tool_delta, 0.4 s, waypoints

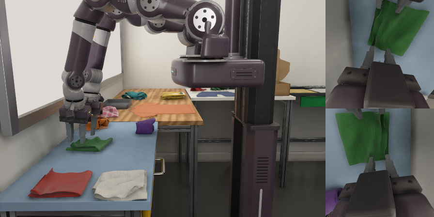R -302 296 1050, -10 98 -17, -99 -9 5, 32. L -309 289 935, -8 98 20, 99 10 -6, 32. Base. Camera 1136, 0 19 98, 100 1 0

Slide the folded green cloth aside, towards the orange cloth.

R488492463 L470521446500505500500 B500500500
